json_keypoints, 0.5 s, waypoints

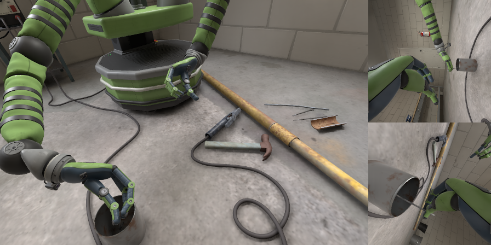R 707 -567 170, 94 -3 -34, -3 99 -16, 2, tips 16 32 146, 24 49 144, 6 50 144. L 592 -241 275, 79 -46 -41, 30 87 -40, 40, tips 15 -13 147, 23 -69 144, 6 -69 144. Camera 950 -551 535, -62 49 -61, 67 73 -9
{"right": {"points": [594.3, -563.8, 210.9, 707.6, -578.1, 172.2, 706.9, -556.1, 168.6], "thumb": [15.7, 32.5, 146.4], "index": [23.6, 49.5, 144.0], "middle": [6.4, 50.2, 143.8]}, "left": {"points": [497.0, -185.8, 323.7, 600.8, -214.9, 263.1, 583.0, -266.9, 287.2], "thumb": [14.9, -13.5, 146.5], "index": [23.3, -68.6, 143.5], "middle": [6.3, -68.5, 143.6]}}

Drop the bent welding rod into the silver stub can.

{"right": {"points": [594.3, -564.1, 208.5, 707.6, -584.6, 170.6, 706.6, -550.7, 165.0], "thumb": [15.6, 25.2, 147.8], "index": [23.7, 58.2, 144.3], "middle": [6.4, 58.0, 143.9]}, "left": {"points": [497.1, -185.7, 323.8, 600.9, -214.8, 263.1, 583.1, -266.8, 287.2], "thumb": [15.0, -12.7, 146.5], "index": [23.3, -68.9, 143.5], "middle": [6.6, -68.0, 143.6]}}
